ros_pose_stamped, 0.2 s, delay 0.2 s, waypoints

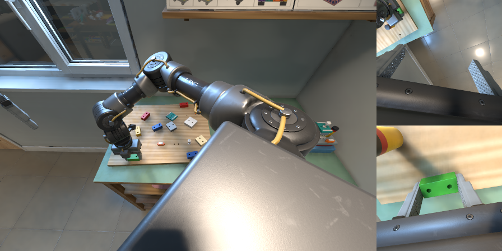R 504 -150 34, 0 0 -100, -74 -67 0, 55. L 518 57 411, 0 0 -100, 0 100 0, 110. Base. Head -52 50. Camera 98 -61 662, 39 -50 -77, -79 -62 0
right_pose: {position: {x: 0.5043, y: -0.1497, z: 0.0340}, orientation: {x: -0.915, y: 0.404, z: 0.001, w: 0.001}}
right_gripper: {position: 0.0552}
left_pose: {position: {x: 0.5178, y: 0.0570, z: 0.4109}, orientation: {x: 0.000, y: -1.000, z: 0.000, w: 0.000}}
left_gripper: {position: 0.1100}
base: {forward: 0.0000, left: 0.0000, turn_left: 0.000}
head: {pan: -0.908, tilt: 0.878}

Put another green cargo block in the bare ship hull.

right_pose: {position: {x: 0.4939, y: -0.1738, z: 0.0746}, orientation: {x: -0.912, y: 0.411, z: 0.001, w: 0.001}}
right_gripper: {position: 0.0492}
left_pose: {position: {x: 0.5177, y: 0.0569, z: 0.4110}, orientation: {x: 0.000, y: -1.000, z: 0.000, w: 0.000}}
base: {forward: 0.0000, left: 0.0000, turn_left: -0.001}
